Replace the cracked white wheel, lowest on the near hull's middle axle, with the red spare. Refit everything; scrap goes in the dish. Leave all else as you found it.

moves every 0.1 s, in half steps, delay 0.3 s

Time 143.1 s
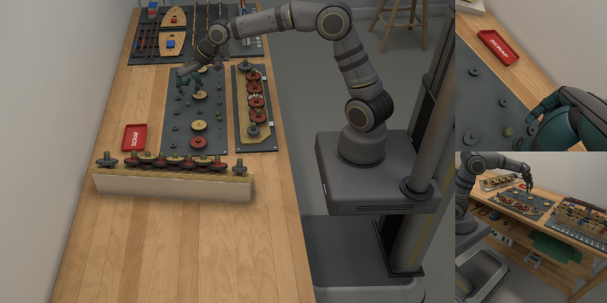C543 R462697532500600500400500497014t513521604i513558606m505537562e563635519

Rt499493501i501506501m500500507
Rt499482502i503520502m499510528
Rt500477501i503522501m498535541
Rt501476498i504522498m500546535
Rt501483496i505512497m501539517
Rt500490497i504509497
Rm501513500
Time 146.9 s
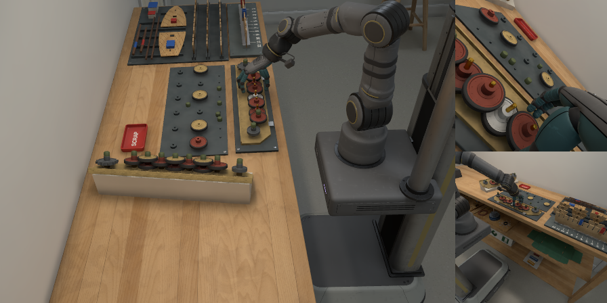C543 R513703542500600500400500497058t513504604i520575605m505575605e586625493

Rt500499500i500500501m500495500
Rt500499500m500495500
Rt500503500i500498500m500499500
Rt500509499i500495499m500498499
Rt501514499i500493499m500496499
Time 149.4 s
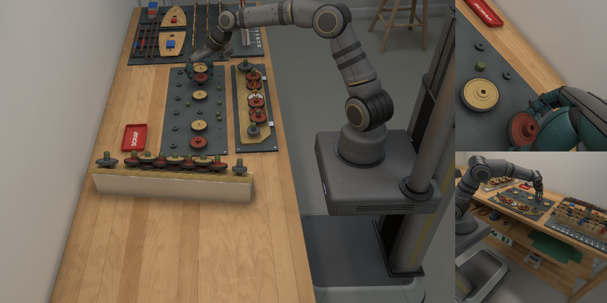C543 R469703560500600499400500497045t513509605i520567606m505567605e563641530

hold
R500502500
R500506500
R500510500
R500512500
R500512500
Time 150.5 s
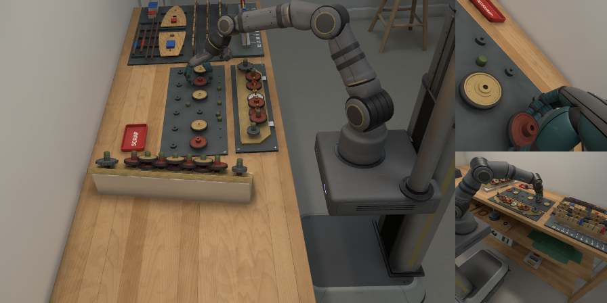C543 R468706560500600500400500497045t513509605i520567606m505567605e563642531

Rt500498500i500503500m500503500
Rt500495500i500506500m500506500
Rt500497500m500505500
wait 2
R500496500t500499500i500501500m500501500
R502480499m500501500
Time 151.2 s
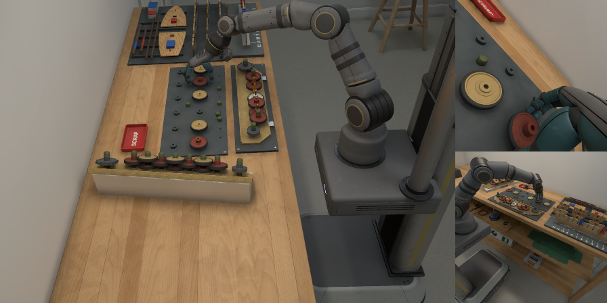C543 R468706560500600500400500497057t513504605i520574606m506574605e563642531

R508462493
R529448475
R555444453
R580452434
R592462423
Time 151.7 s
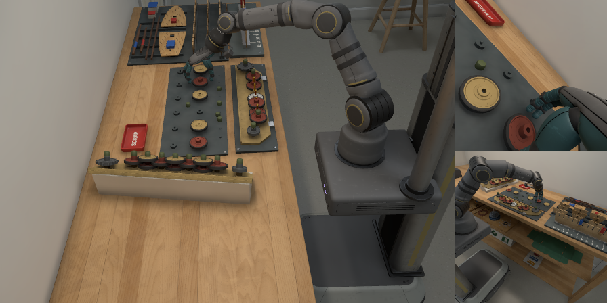C543 R469703559500600500400500497059t513503605i520575606m506575605e563641530

R600474419
R601484418
R603492417
R603500417
R600508417
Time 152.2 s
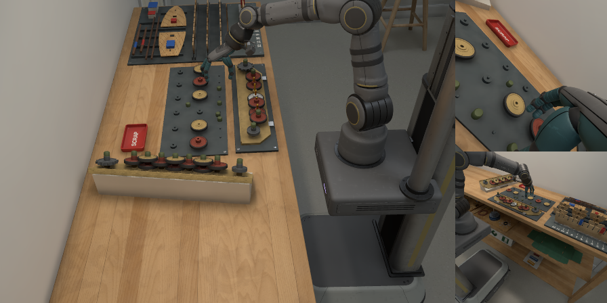C543 R487693545499600500400499497059t513503605i520575606m506575605e578628514

R594516422
R572526440e533520400
R550532460
R526526481
R511514491
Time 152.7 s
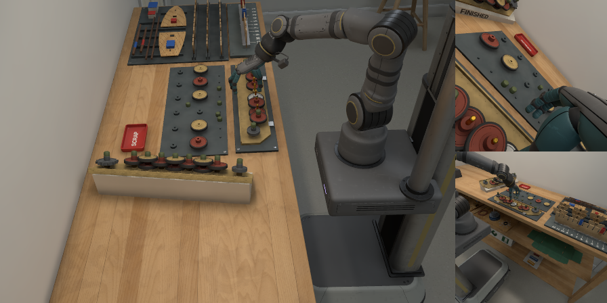C543 R510695526499600500400499497059t513503605i520575606m506575605e590627478

hold
hold
R498500501
hold
hold
hold
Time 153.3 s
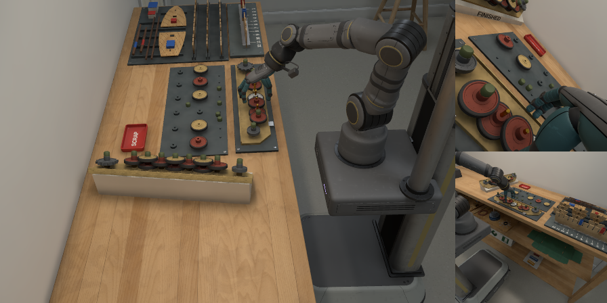C543 R513699524500600500400500497059t513503605i520575606m506575605e592628475

R498502501
hold
hold
R498500501
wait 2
R498508501
R498518501
R498522501
R498518501
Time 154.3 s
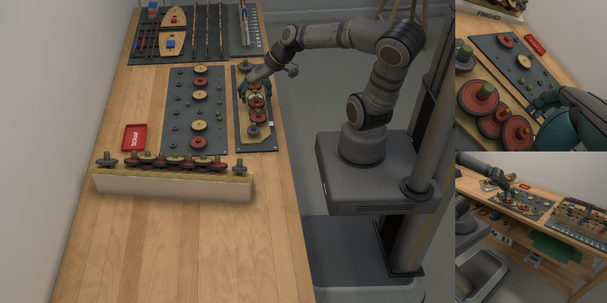C543 R513699524500600500400500497059t513503605i520575606m506575605e591628475

R498510501
hold
R500502500
Rt500502500i500499500m500497500
Rt500505500i500497500m500495500
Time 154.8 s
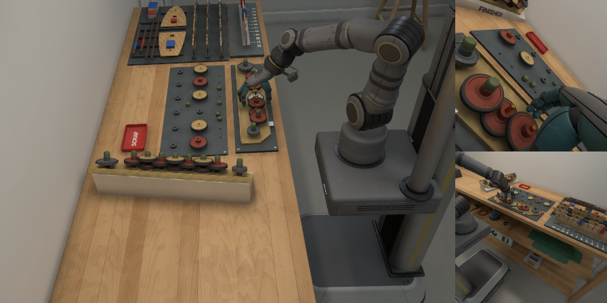C543 R513702524500600500400500497059t513503605i520575606m506575605e591628477

hold
Rt500504500i500497500m500495500
Rt500504500i500496500m500495500
Rt500504500i500496500m500495500
Rt500499500i500496500m500499500
Ri500496500
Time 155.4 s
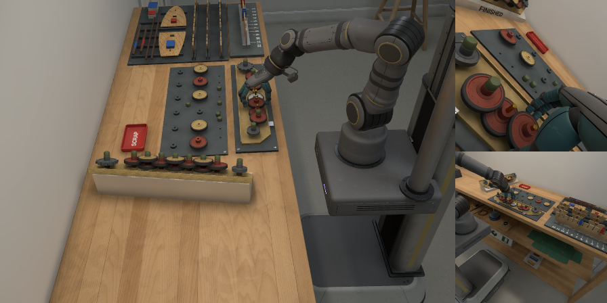C543 R513703524500600500400500497051t513507605i520572606m506570605e591628477

Ri500495500
Ri500495500
Rt500504500i500498500m500498500
Rt500509500i499497499m500496499
Rt501514499i499495499m500493499
